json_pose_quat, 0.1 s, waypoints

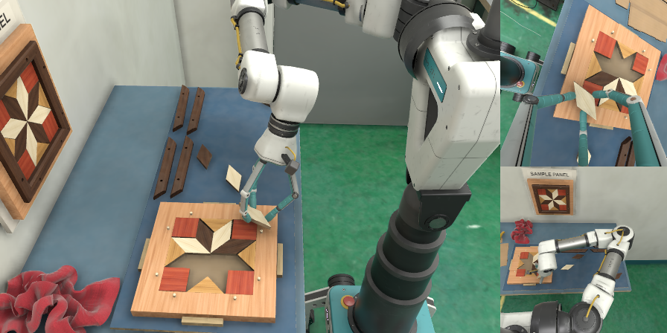R 361 10 64, 24 25 -94, 96 -23 19, 38, tips 0 -24 199, 24 13 199, -23 12 199. Base. Camera 336 621 799, 4 -72 -70, -100 -4 -2
{"arm": {"position": [0.361, 0.010, 0.064], "rotation": [0.021, -0.764, -0.621, -0.175], "gripper": 0.038, "thumb": [0.000, -0.024, 0.199], "index": [0.024, 0.013, 0.199], "middle": [-0.023, 0.012, 0.199]}, "base": [0.000, 0.000, 0.000]}

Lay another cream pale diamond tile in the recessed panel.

{"arm": {"position": [0.364, 0.015, 0.066], "rotation": [0.001, -0.813, -0.558, -0.167], "gripper": 0.023, "thumb": [0.000, -0.020, 0.198], "index": [0.014, 0.008, 0.197], "middle": [-0.015, 0.010, 0.197]}}
